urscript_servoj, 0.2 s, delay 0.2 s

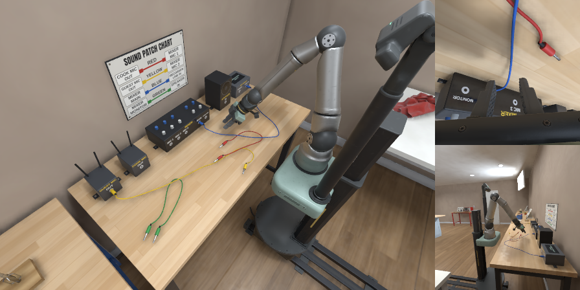R joints 48 23 56 136 100 3 -143, 485 97 83, 48 38 -79, -68 73 -6, 33. Torso joints 504. Base. Camera -26 799 878, 42 -52 -74, -77 -63 1
servoj([0.8305, 0.3950, 0.9687, 2.3812, 1.7501, 0.0593, -2.4908])
rq_move(179)
set_torso([0.504])
set_base([0.000, 0.000, 0.0000])

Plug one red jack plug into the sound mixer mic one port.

servoj([0.5846, 0.3932, 0.6902, 2.3103, 1.3306, 0.2853, -2.3097])
set_base([0.000, 0.000, -0.0002])
